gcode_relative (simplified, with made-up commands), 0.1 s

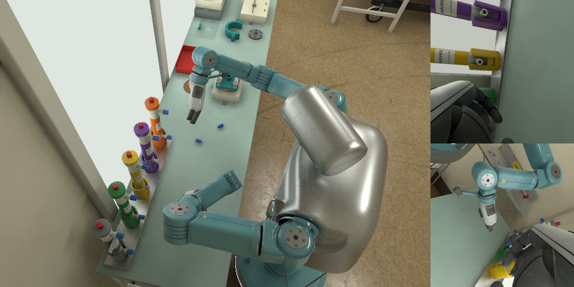R 528 -123 263, 22 6 -97, -26 96 0, 15, tips 17 26 106, 17 68 108, 6 44 74. L 420 160 56, 1 61 -79, -100 1 -1, 15, tips 17 -26 107, 17 -68 108, 6 -44 74. Base. Camera 181 572 1254, 19 -52 -83, -92 -38 3

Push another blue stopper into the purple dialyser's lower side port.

T2 G91 G1 X0.0 Y0.0 Z0.0 A0.0 B0.0 C0.0 S15.0
M100 (base) 6.2 -14.2 -2.0
